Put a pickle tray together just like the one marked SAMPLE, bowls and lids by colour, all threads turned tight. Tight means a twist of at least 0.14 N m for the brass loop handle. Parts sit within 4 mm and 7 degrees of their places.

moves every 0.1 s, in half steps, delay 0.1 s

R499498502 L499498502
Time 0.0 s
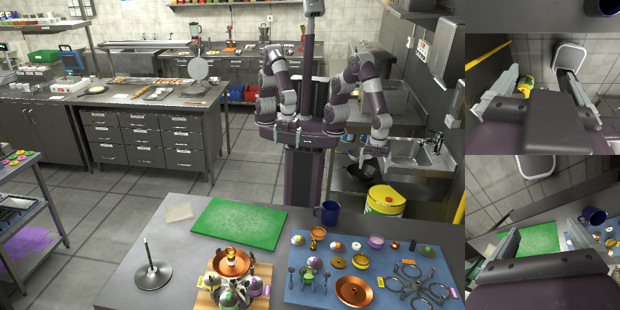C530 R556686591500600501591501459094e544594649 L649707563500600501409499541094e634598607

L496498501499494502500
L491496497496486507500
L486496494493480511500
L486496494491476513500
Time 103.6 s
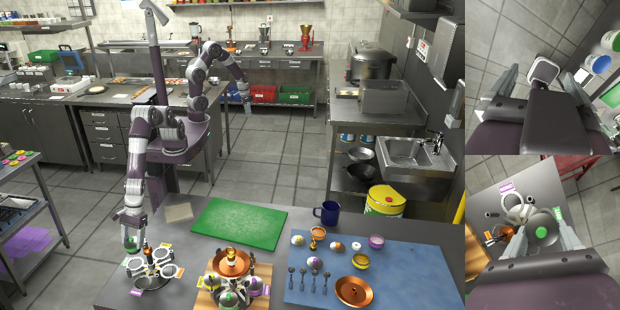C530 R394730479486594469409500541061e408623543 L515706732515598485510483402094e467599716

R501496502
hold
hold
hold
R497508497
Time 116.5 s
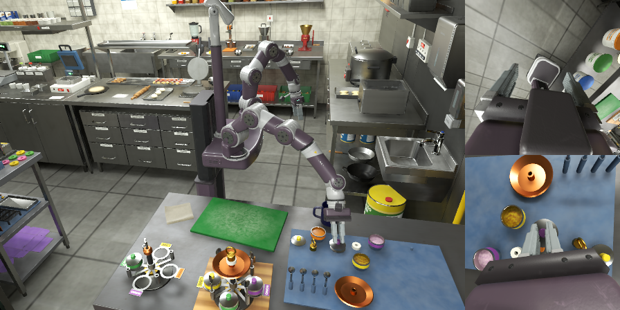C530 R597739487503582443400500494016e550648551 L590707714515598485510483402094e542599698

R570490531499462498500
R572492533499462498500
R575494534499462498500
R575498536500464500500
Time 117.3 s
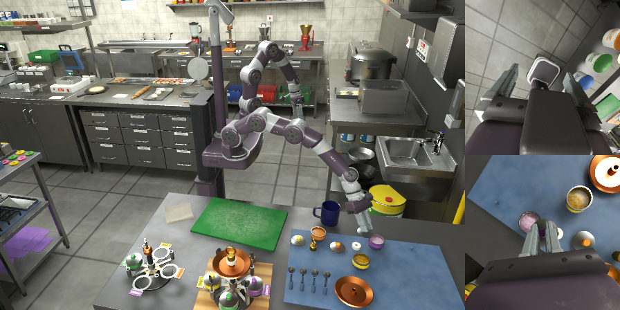C530 R629739501531582452416500446016e560653555 L590707714515598485510483402094e542599698

R520504511
R505500503
hold
hold
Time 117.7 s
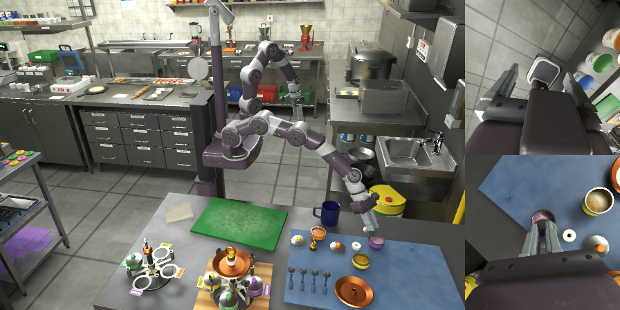C530 R633740503534582454419501442016e561654555 L590707714515598485510483402094e542599698

hold
hold
R505500490
R513502480
R515506475
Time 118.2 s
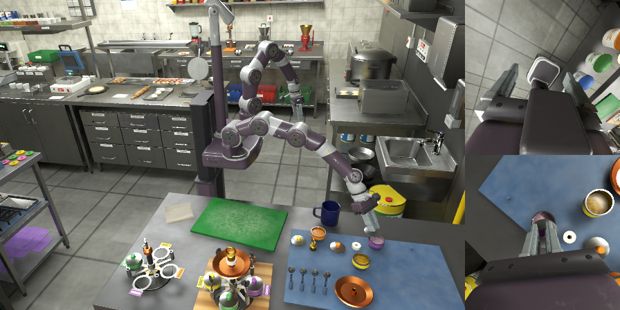C530 R634740501533582454419500442016e562657554 L590707714515598485510483402094e542599698

R514506477
R510506484
R504506493
R499508498
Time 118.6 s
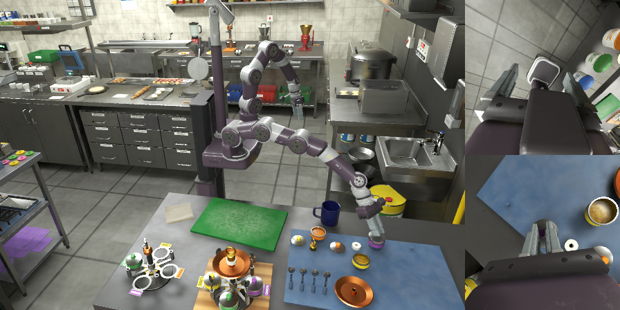C530 R637742497533582454419500442016e563663552 L590707714515598485510483402094e542599698

R498510501
R498510501
R498508501
R498506501
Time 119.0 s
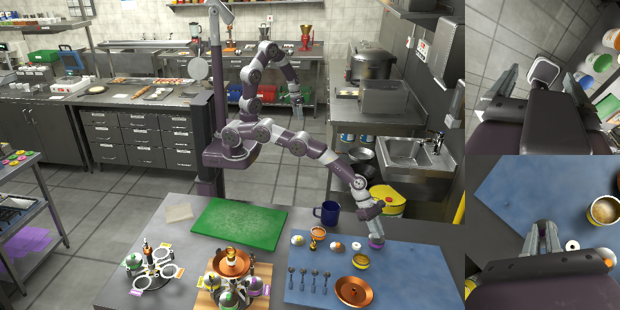C530 R637745497534582454419501442016e563665552 L590707714515598485510483402094e542599698

R498504501500500500540
R498500501500500500540
R498500501500500500540
R498498501500500500524
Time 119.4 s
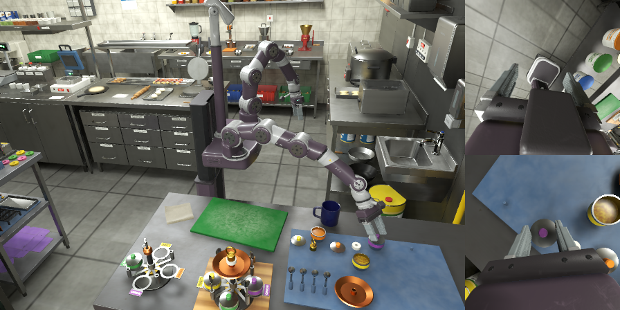C530 R637746497533582454419500442058e563666552 L590707714515598485510483402094e542599698

hold
hold
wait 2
R496510501492500494500
R496520501484500488500
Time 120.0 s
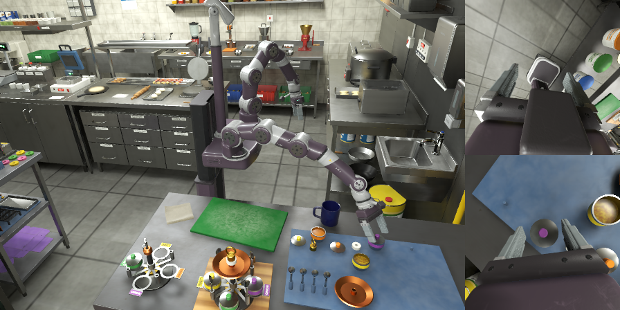C530 R637746497534582453419500442073e563666552 L590707714515598485510483402094e542599698

R498522501484500488500
R501518502484500490500
R501514502489500491500
R498508501492500494500
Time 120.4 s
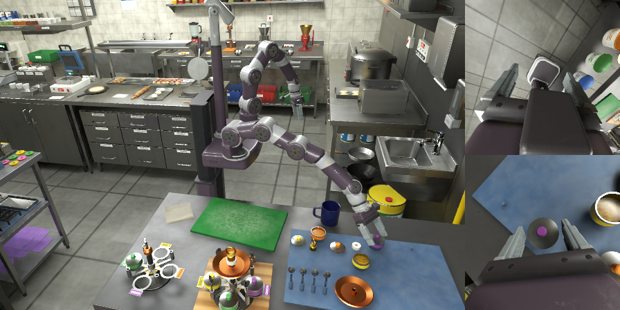C530 R637751497540573444419500442073e560673556 L590707714515598485510483402094e542599698

hold
hold
hold
R498498501500500500460
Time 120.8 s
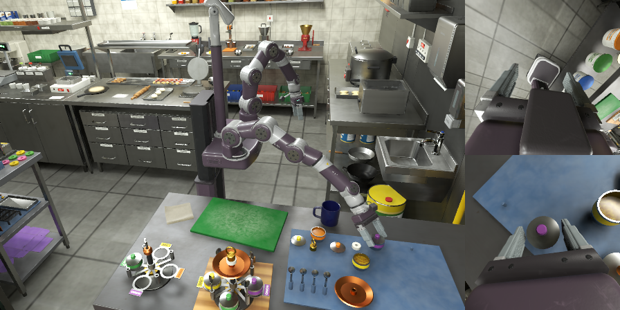C530 R637751497541571442419500442073e560675556 L590707714515598485510483402094e542599698

R498498501500500500460
R498498501500500500460
R498498501500500500490
R498500501500500500490
R498500501500500500490
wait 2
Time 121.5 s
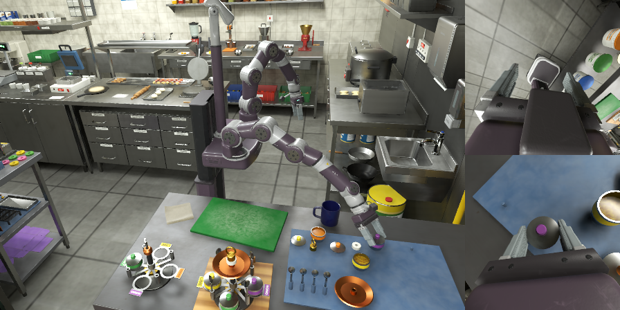C530 R637751497541571442419500442060e560675556 L590707714515598485510483402094e542599698

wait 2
R498486501
R496472499
R491456497499502498500
R480444497499506498500
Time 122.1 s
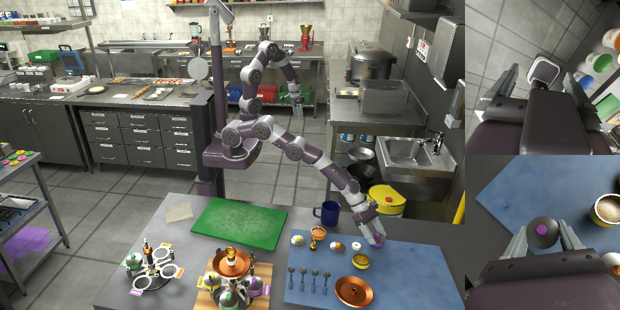C530 R637747496541571442419500442060e559670556 L591707714515598485510483402094e542599698

R467430495500510500500
R455420490501514502500e475432506
R441416484501516502500e466424506 Le504500501
R428416482500518500500
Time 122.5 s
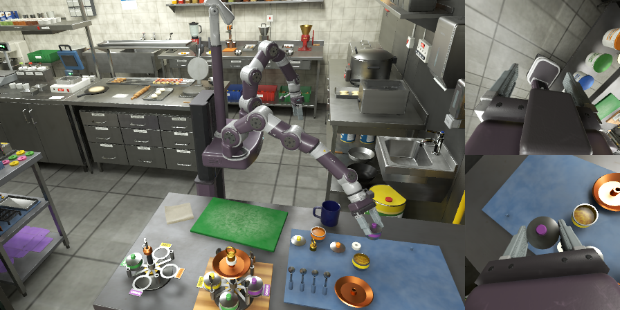C530 R628731495536570439414500449060e554655558 L590707714515598485510483402094e542599698

R415422481500518500500
R408430477501518502500
R403438477501520502500
R399444476501520502500
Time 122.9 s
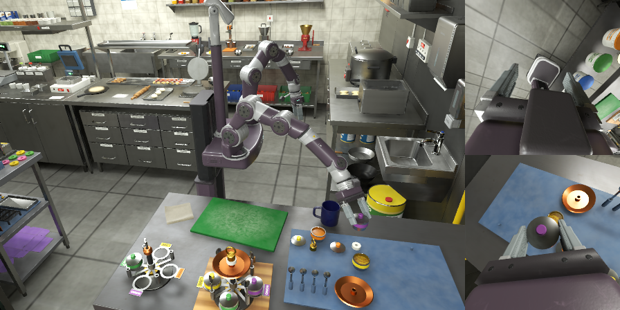C530 R609716490528570435408500461060e542639559 L590707714515598485510483402094e542599698

R395450477501522502500
R393456476500526500500
R390460474500528500500
R388464475501530502500
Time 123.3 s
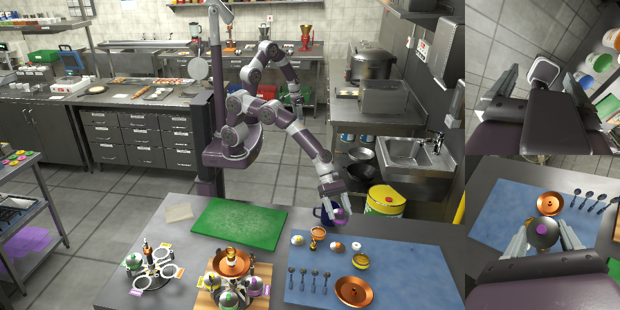C530 R587707486517570431403501477060e530629561 L590707714515598485510483402094e542599698

R386468476501532502500
R386472474501532502500
R384476474501534502500e460482506
R384478476500536500500e464488505
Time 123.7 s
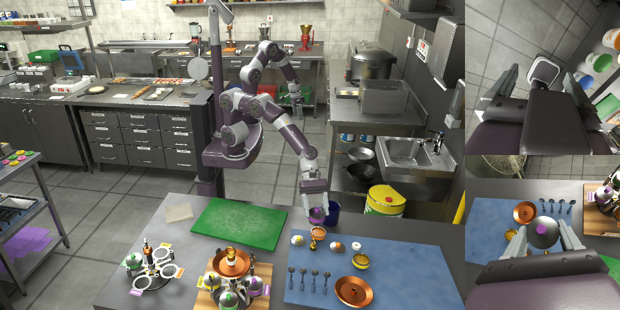C530 R563702480500571429400500500060e521624563 L590707714515598485510483402094e542599698

R382480477500536500500
R382482477501536502500e473478493 Le500502500
R382486477501538502500e479474485 Le500504500
R382488477499538502500e480478483 Le500504500
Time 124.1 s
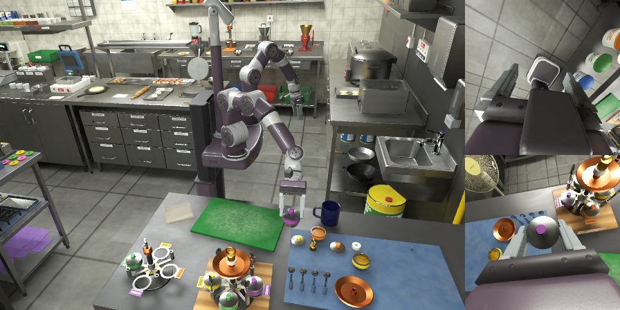C530 R538698476482571432403500526060e514619562 L590707714515598485510483402094e542599698

R383490479498538501500e480482481 Le500502500
R383492479500538500500e479488479 Le500502500
R383494479500538500500
R382498481499538502500
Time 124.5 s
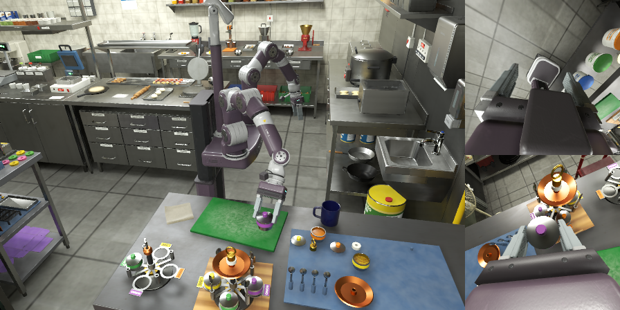C530 R513697471465571440414501551060e509617557 L590707714515598485510483402094e542600698

R384500480499538502500
R384500480498538501500
R386502482500536500500
R386506482501536502500
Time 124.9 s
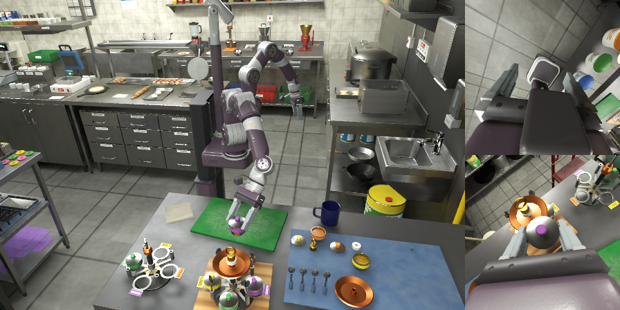C530 R489698467450571451431500572060e504618551 L590706714515598485510483402094e542600698

R386510482499536502500
R388512481498534501500
R388514481498532501500
R388516481499530502500
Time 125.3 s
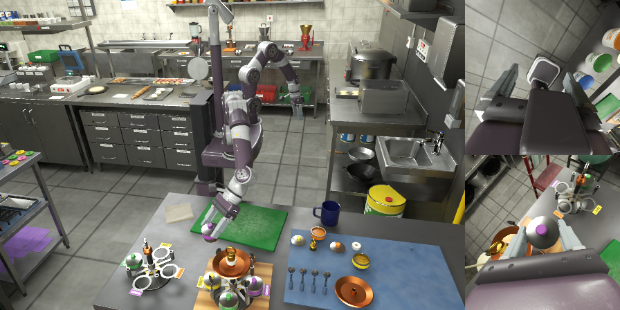C530 R465702463439571466451500587060e497623541 L590706714515598485510483402094e542600698

R390520483499528502500
R392524482498526501500
R395530483498526501500
R397536483499524502500
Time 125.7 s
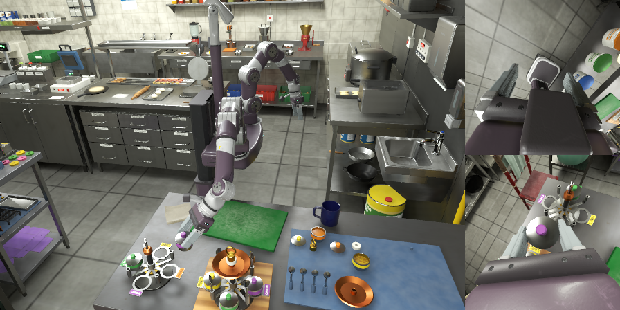C530 R442708459433571479470500595060e487632531 L590706714515598485510483402094e542600698

R401546484499520502500
R408552486498518501500
R426558489498516501500
R445560491498514501500
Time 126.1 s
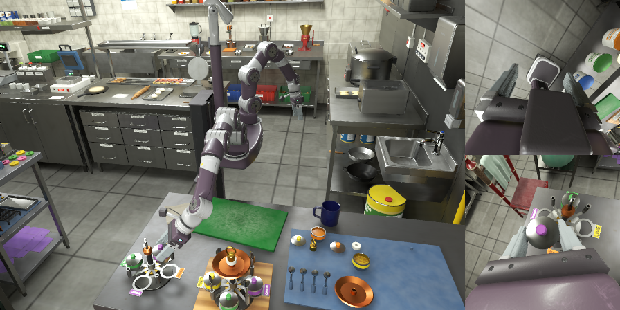C530 R422720456431571489485500599060e477647522 L590706714515598485510483402094e542600698

R470550497499510502500
R487538500499506502500
R496520501
hold
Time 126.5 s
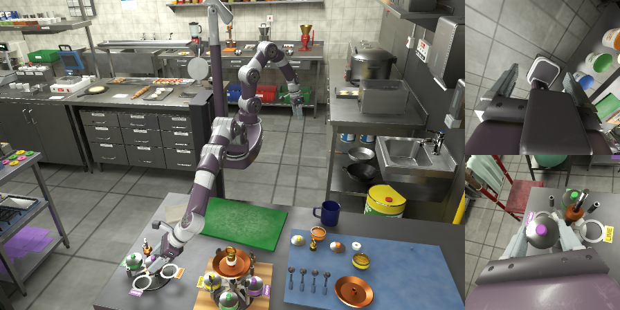C530 R418729455430571493490500599060e475657519 L590706714515598485510483402094e542600698

hold
hold
hold
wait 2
R503496503
